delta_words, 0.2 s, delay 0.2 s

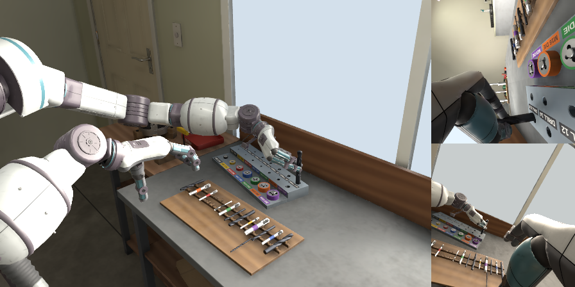R -145 508 857, 27 92 29, 83 -37 42, 119, tips 21 -14 152, 30 130 154, 6 130 154. L 242 685 1204, 83 49 -27, 22 16 96, 2, tips 23 -42 153, 24 -73 154, 9 -56 79. Base. Camera 790, -2 44 90, 100 5 0

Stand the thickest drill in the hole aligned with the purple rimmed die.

R right 0t500500500i500500500m500500500 L up 3 tipaway 3 tipright 2 close 2t501486496i503514495m500500500 B500500500
